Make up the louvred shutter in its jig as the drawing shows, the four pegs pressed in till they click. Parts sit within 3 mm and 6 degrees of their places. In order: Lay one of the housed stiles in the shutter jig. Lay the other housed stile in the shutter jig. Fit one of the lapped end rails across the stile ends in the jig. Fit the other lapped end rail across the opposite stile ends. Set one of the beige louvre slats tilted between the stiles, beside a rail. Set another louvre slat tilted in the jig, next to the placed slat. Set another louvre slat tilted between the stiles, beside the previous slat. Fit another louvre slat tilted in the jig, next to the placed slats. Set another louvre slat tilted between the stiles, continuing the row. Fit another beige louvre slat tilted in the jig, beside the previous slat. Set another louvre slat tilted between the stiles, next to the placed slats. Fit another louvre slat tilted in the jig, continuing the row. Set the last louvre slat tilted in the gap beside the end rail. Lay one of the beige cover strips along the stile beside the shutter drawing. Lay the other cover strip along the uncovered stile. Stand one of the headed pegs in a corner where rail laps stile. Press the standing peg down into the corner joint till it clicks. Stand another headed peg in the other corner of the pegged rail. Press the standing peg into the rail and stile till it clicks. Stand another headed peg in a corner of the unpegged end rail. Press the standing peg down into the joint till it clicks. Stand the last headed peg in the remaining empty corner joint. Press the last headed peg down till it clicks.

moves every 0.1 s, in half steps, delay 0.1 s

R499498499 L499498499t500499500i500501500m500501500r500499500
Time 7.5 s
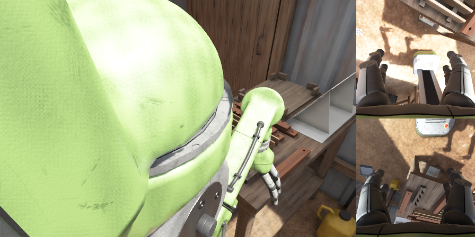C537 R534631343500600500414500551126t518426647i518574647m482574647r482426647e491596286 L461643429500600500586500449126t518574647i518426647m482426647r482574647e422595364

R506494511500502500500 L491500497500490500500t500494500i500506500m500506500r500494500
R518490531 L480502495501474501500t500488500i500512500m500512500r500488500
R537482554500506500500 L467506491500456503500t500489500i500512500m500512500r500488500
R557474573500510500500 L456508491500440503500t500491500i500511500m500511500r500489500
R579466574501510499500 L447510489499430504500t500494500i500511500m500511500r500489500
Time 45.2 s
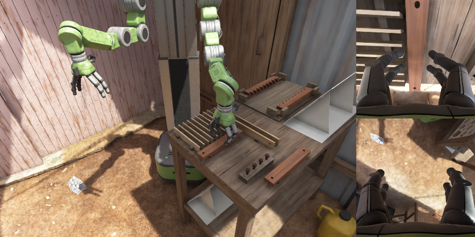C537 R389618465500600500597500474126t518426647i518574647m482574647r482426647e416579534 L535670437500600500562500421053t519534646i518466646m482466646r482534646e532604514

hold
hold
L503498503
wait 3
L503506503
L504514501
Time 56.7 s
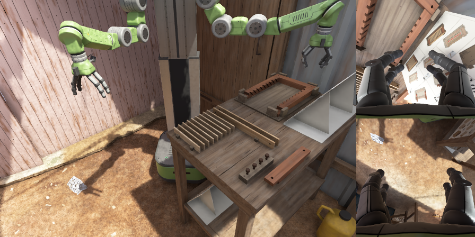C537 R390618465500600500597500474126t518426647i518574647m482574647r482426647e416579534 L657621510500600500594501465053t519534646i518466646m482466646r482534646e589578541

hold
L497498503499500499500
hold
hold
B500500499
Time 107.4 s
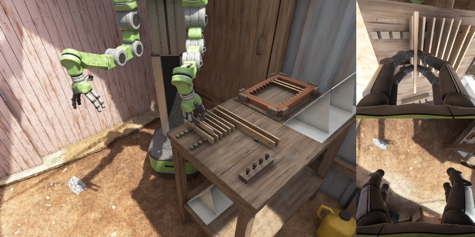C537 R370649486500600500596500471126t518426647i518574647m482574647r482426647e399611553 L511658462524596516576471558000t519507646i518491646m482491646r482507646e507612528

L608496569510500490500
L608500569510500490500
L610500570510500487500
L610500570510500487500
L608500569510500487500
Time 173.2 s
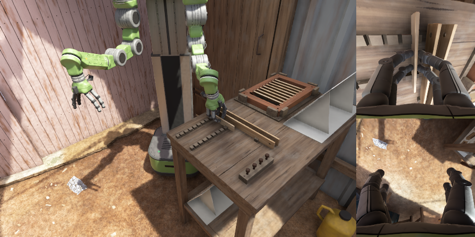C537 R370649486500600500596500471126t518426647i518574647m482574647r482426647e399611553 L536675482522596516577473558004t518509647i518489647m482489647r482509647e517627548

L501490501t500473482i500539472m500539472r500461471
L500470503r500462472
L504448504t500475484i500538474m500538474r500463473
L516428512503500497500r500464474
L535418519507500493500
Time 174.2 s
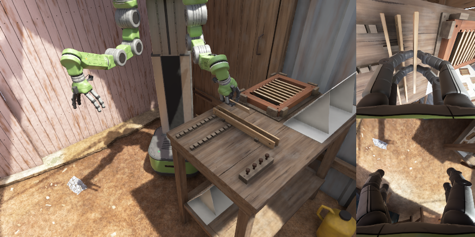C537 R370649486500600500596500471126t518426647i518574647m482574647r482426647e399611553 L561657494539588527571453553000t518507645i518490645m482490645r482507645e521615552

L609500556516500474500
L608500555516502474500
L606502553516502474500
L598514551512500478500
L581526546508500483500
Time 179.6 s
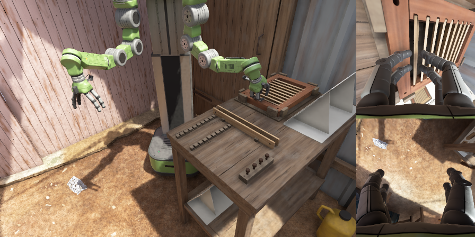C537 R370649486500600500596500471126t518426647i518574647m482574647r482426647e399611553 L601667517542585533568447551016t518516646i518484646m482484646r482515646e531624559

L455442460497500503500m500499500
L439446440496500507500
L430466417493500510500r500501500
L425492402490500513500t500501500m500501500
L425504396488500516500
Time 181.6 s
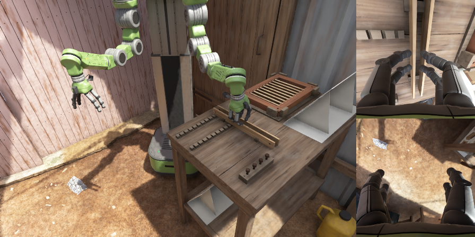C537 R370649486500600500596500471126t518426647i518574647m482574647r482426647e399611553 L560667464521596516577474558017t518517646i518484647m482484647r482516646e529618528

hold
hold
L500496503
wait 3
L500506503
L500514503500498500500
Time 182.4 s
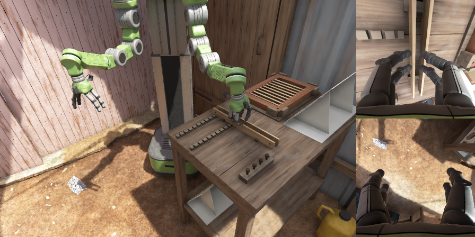C537 R370649486500600500596500471126t518426647i518574647m482574647r482426647e399611553 L561667464521596516577474558017t518517646i518484647m482484647r482516646e529618528

L499526501
L499532501
L500522503
hold
L500498503
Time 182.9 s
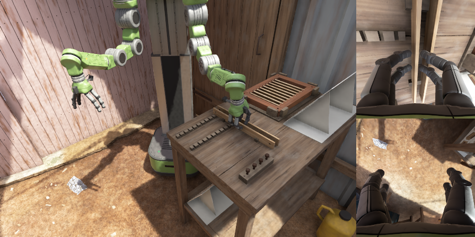C537 R370649486500600500596500471126t518426647i518574647m482574647r482426647e399611553 L561673464521596516577473558017t518517646i518484647m482484647r482516646e529621528

hold
Lt500498500i500503500m500503500r500498500
Lt500495500i500505500m500505500r500496500
L500500503m500505500
L502502504t500495500i500505500m500505500r500496500
L502502504t500495500i500505500m500505500r500496500
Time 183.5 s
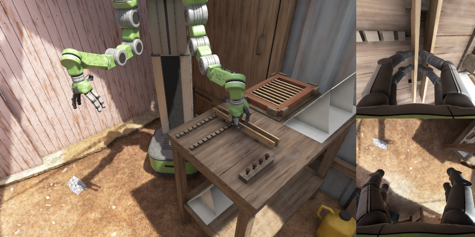C537 R370649486500600500596500471126t518426647i518574647m482574647r482426647e399611553 L561673464521596516577473558008t518512647i518488647m482489647r482513646e529621529

Lt500501500i500505500m500501500r500496500
L500502503t500495498i500507497m500508497r500494498
Lt500483491i500523487m500524487r500478488
Lt500473485i500535477m500536477r500465477
L501496501t500471482i500538473m500539473r500461473
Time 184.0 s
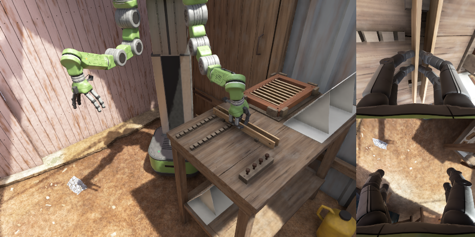C537 R370649486500600500596500471126t518426647i518574647m482574647r482426647e399611553 L561674464521596516577474558003t518510646i518492646m482492646r482510646e529621529

L503488503r500462474
L503466503
L504442507500500497500m500538473
L516420524504500493500
L528418546508500488500
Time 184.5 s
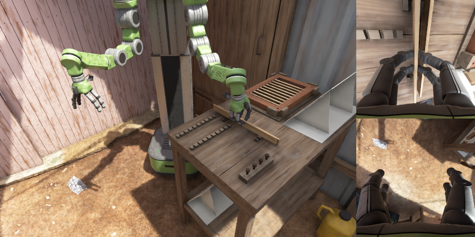C537 R370649486500600500596500471126t518426647i518574647m482574647r482426647e399611553 L562663466523596517576472558002t518509645i518491646m482492646r482509645e529617529

L549440574514500483500
L566472596518500478500
L574488605520500475500
L575490610522498474500
L575490610522498474500
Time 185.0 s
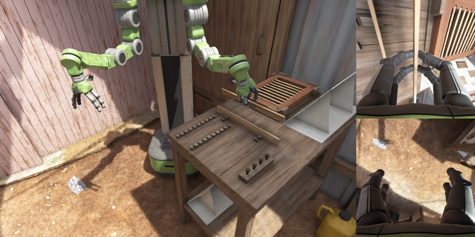C537 R370649486500600500596500471126t518426647i518574647m482574647r482426647e399611553 L579655490540587530569450552002t518509645i518491646m482492646r482509645e529615543

L575492607520500473500
L569502601519500474500
L559512589519498477500
L536526556512498484500
L513536524507500493500
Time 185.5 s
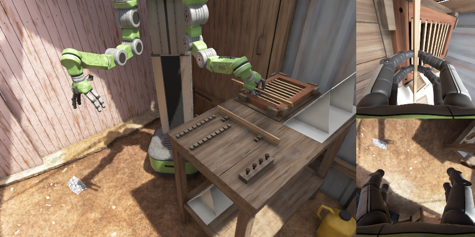C537 R370649486500600500596500471126t518426647i518574647m482574647r482426647e399611553 L595657514555572542557431544002t518509645i518491646m482492646r482509645e527623556

L503534506
L499524501
L499514501
L500508503
L500502503499500499500
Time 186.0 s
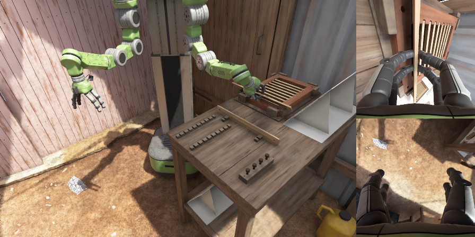C537 R370649486500600500596500471126t518426647i518574647m482574647r482426647e399611553 L596663514556571543557429542002t518509645i518491646m482492646r482509645e527626557

hold
hold
hold
Lt500486493i500521489m500522489r500480490
L499500501t500501500i500501500m500501500r500499500
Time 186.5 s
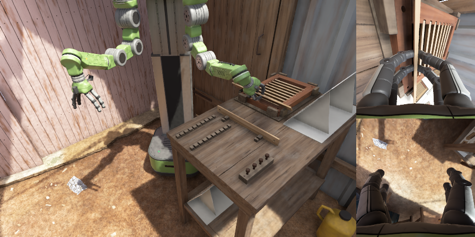C537 R370649486500600500596500471126t518426647i518574647m482574647r482426647e399611553 L595663514557571543556429543002t518509645i518491646m482491646r482509645e527626557

Li500499500m500499500r500501500
Lt500502500m500499499r500501500
L499500501t500502500i500499499m500499499r500501500
L497500500t500502500i500499499m500499499r500502500
L494498497t500503500i500497500m500497500r500504500
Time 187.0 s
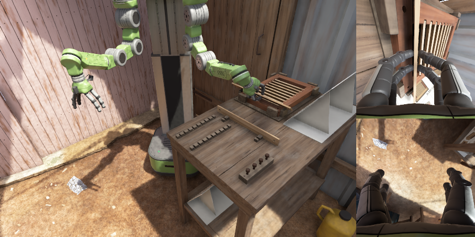C537 R370649486500600500596500471126t518426647i518574647m482574647r482426647e399611553 L595663514557571543556429543008t518512646i518488646m482488646r482512646e527627557

L489498495t500502500i500497500
L484498491t500501500i500498500r500502500
L481500488
L480498486
L481498488t500501500i500499500m500498500
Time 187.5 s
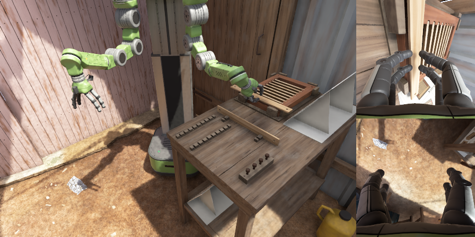C537 R370649486500600500596500471126t518426647i518574647m482574647r482426647e399611553 L591663511557571543556429543013t518514646i518486646m482486646r482515646e526626555

L488498492i500498500r500501500
Lt500502500r500502500
Lt500502501m500499500r500502501
hold
L500496503499500501500t500504501i500496501m500496501r500504501
L502484504496500507500t500509500i500490500m500491500r500509500
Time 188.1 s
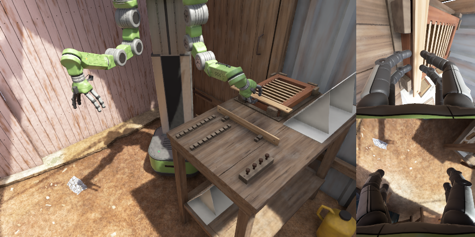C537 R370649486500600500596500471126t518426647i518574647m482574647r482426647e399611553 L589663510556571542556429543018t518517647i518483646m482483647r482517647e526625555

L507474507489500514500t500514500i500485500m500486500r500514500
L516478509478500529500t500514500i500486500m500486500r500514500
L523488511469500542500m500490500r500510500
L527494515463500551500i500495500
L530496515462500552500
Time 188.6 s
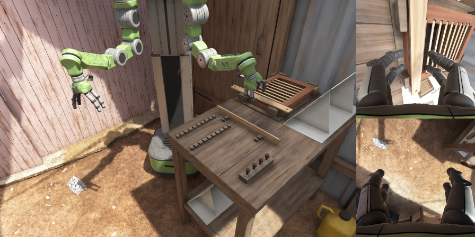C537 R370649486500600500596500471126t518426647i518574647m482574647r482426647e399611553 L593660511532592524573460555051t518534647i518467647m482467647r482533647e531622558

L529498513463500548500
L523500511467500543500
L513510510478500529500
L507518507488500516500
L502516504495500506500
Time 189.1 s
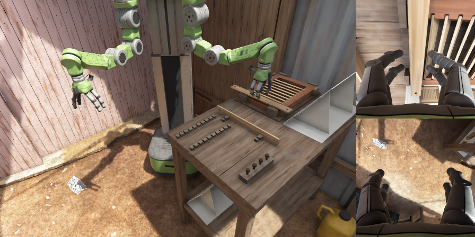C537 R370649486500600500596500471126t518426647i518574647m482574647r482426647e399611553 L597662513500600501580499560052t518534647i518466646m482466647r482534647e541621560

hold
hold
hold
hold
L503502503
L504508504500498500500
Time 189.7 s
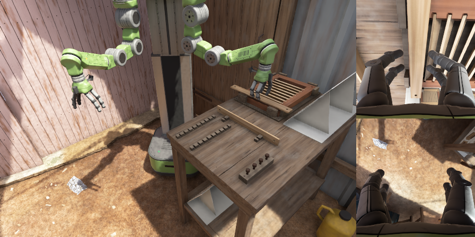C537 R370649486500600500596500471126t518426647i518574647m482574647r482426647e399611553 L597663513500600500580500560052t518534647i518466646m482466647r482534647e541622560

L503516506
L500520503
L500512503
L499504501
hold
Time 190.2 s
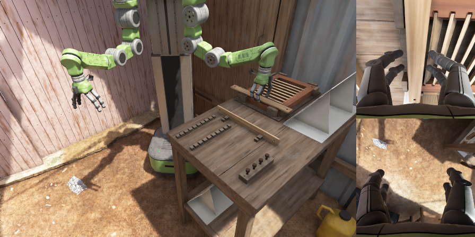C537 R370649486500600500596500471126t518426647i518574647m482574647r482426647e399611553 L598667513500600500579500561052t518534647i518466646m482466647r482534647e541624561

hold
Lt500497500i500503500m500503500r500497500e496488504
L500500503t500495500i500505500m500505500r500495500
L500502503t500495500m500505500r500495500
Lt500495500i500505500m500505500r500495500
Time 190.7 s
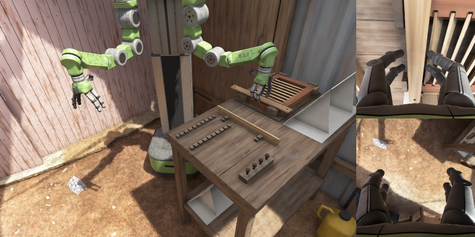C537 R370649486500600500596500471126t518426647i518574647m482574647r482426647e399611553 L598667513500600500579500561045t518530647i518470647m482470647r482530647e541624561

L499502501t500495500i500505500m500505500r500495500
Lt500495500i500505500m500505500r500495500
Lt500499500i500505500m500505500r500495500
Lt500494498i500508498m500509498r500491498
Lt500482493i500525491m500526490r500475490
Lt500471487i500538481m500539480r500460480
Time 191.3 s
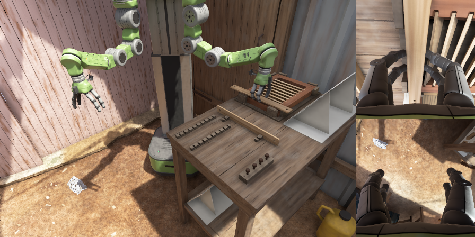C537 R370649486500600500596500471126t518426647i518574647m482574647r482426647e399611553 L598668513500600500579500561035t518525646i518474646m482475647r482525647e540624561

L500496503t500469486i500542478m500542477r500458477
L500488503m500542478r500459479
L500470503499502499500t500471487i500541479
L506454503500506500500
L527458503500524500500
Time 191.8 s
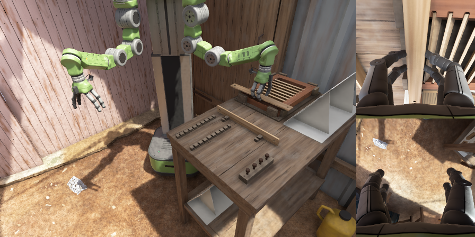C537 R370649486500600500596500471126t518426647i518574647m482574647r482426647e399611553 L599662513500600500581500559034t518524646i518475646m482475646r482524646e541621560

L548476504500546500500
L561490505501558499500
L565498504501560499500
L567500505500560500500
L565500507500562500500
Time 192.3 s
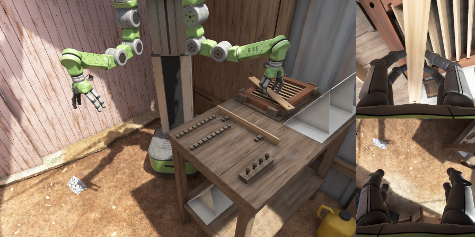C537 R370649486500600500596500471126t518426647i518574647m482574647r482426647e399611553 L614660514499600501599500514034t518524646i518475646m482475646r482524646e552613556

L564498505500562497500
L564498505500562497500
L564498505499562499500
L565498507499560499500
L565498507500560497500
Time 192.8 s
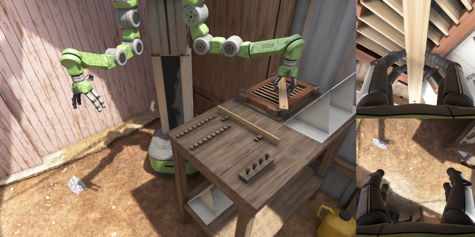C537 R370649486500600500596500471126t518426647i518574647m482574647r482426647e399611553 L632660515499600501591501458034t518524646i518475646m482475646r482524646e566605553

L564500505500560497500
L560502504498558496500
L552506503498550496500e539486490
L537518499500532497500
L518528495500514497500
